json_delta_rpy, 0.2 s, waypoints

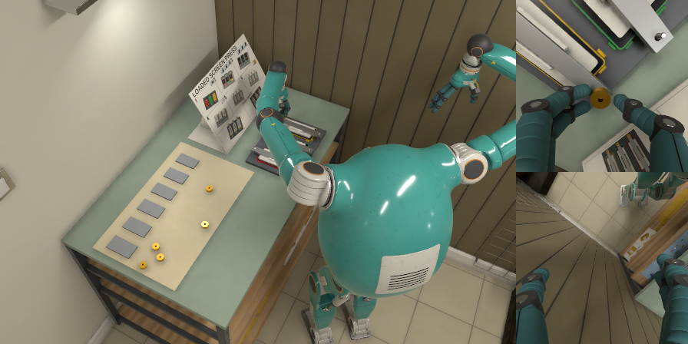R 267 -350 1153, 0 0 -100, 0 100 0, 126, tips 0 -75 146, 12 74 147, -12 74 147. L 635 165 862, 0 0 -100, 3 100 0, 28, tips 0 23 145, 12 -22 147, -12 -22 147. Base. Camera -711 571 2262, 60 -15 -79, -23 -97 0

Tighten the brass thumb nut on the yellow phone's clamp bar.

{"right": {"position": {"x": -0.5, "y": -0.6, "z": -0.2}, "rotation": {"roll": 0.0, "pitch": 0.0, "yaw": -0.1}}, "left": {"position": {"x": 0.0, "y": -0.2, "z": 0.1}, "rotation": {"roll": 0.0, "pitch": -0.1, "yaw": 28.7}, "grip": 0.21, "thumb": {"thumb_x": 0.0, "thumb_y": -0.9, "thumb_z": -0.1}, "index": {"index_x": 0.0, "index_y": 0.3, "index_z": -0.1}, "middle": {"middle_x": 0.0, "middle_y": -0.1, "middle_z": -0.1}}, "base": {"forward": 0.1, "left": -0.1, "turn_left": 0.0}}
